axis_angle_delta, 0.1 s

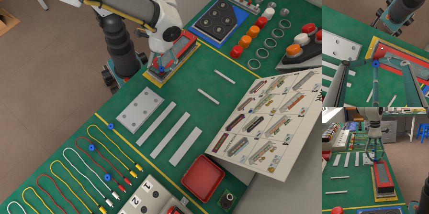R 400 60 865, 0 0 -100, -22 98 0, 23, tips 0 -16 199, 16 9 199, -16 10 199. Base. Camera 756 -139 1483, -31 17 -93, 50 87 -1

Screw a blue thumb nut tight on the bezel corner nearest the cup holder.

position: 0.0 0.0 0.0; rotation: 0.34 0.60 -0.72 0.2; gripper: 2.7; thumb: 0.0 -0.2 0.0; index: 0.1 0.2 0.0; middle: -0.1 0.0 0.0
base: 0.0 0.0 0.0
